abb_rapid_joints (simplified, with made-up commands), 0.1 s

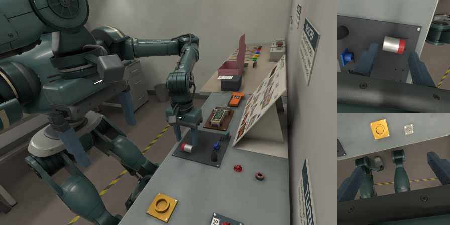R joints 109 45 -88 115 -72 98 -109, 385 -160 267, 0 0 -100, 0 -100 0, 110. L joints 82 36 -96 111 80 -82 -19, 396 110 56, -1 0 -100, -99 10 1, 53. Torso joints 257. Base. Camera 633 -327 445, -49 73 -48, 87 47 -16
T_ROB_R: MoveAbsJ [108.6,45.0,-87.8,114.5,-71.6,98.2,-108.8], v10, fine, tool0;
T_ROB_R: g_MoveTo 110.0;
T_ROB_L: MoveAbsJ [81.6,35.6,-96.5,111.2,79.8,-82.3,-19.1], v10, fine, tool0;
T_ROB_L: g_MoveTo 53.1;
Set_torso [256.6];
Set_base [0.0,0.0,0.0];

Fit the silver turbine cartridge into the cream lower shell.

T_ROB_L: MoveAbsJ [81.1,35.4,-96.7,110.9,79.2,-81.8,-19.3], v50, fine, tool0;
Set_base [0.1,0.1,0.0];
